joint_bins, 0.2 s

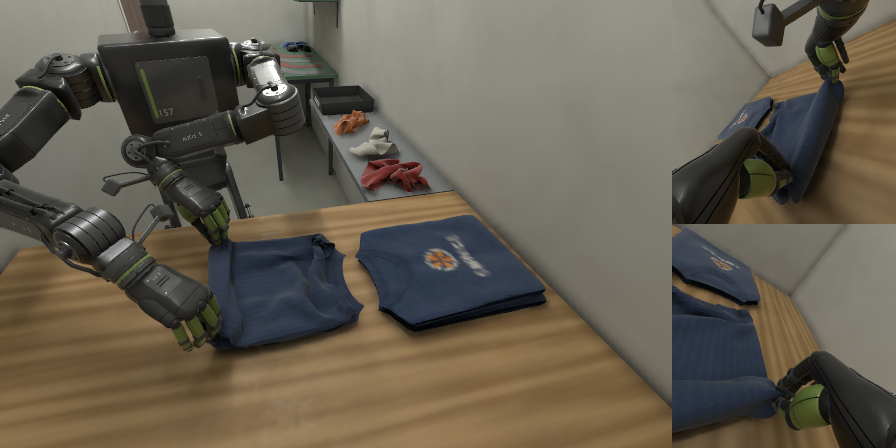R joints 73 33 -78 74 76 -41 -1, 641 -104 73, 13 11 -98, 75 64 17, 0, tips 19 42 123, 23 57 127, 8 49 127, -12 47 121, -28 50 109. L joints 86 -6 -103 99 52 -116 137, 419 -47 77, 16 12 -98, -80 -56 -20, 0, tips 14 -47 124, 16 -61 127, 4 -59 126, -12 -48 120, -28 -53 109. Torso joints 361. Base. Camera 1016 -77 547, -68 39 -62, 49 87 2

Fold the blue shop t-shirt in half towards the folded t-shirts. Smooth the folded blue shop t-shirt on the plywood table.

128 128 128 128 128 128 128 0 128 128 128 128 128 128 128 128 128 128 128 128 128 128 128 128 128 128 128 128 128 128 0 128 128 128 128 128 128 128 128 128 128 128 128 128 128 128 128 128 128 128
